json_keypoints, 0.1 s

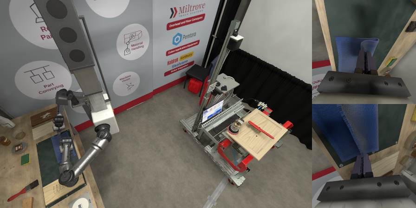R 475 -127 90, 43 8 -90, 88 18 44, 4. L 422 141 90, 43 8 -90, 88 17 44, 4. Base. Camera -93 970 1428, -28 -59 -76, -91 41 1
{"right": {"points": [423.9, -137.1, 197.9, 464.8, -129.1, 84.8, 485.7, -125.0, 95.1]}, "left": {"points": [370.2, 131.0, 198.2, 432.3, 142.8, 95.5, 410.8, 138.7, 84.9]}, "base": [0.0, 0.0, 0.000]}

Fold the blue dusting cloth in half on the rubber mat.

{"right": {"points": [401.9, -140.6, 169.2, 447.6, -131.7, 58.2, 465.0, -128.3, 67.4]}, "left": {"points": [350.0, 126.8, 169.6, 412.8, 139.3, 67.7, 395.3, 135.9, 58.5]}, "base": [0.1, 0.0, 0.000]}
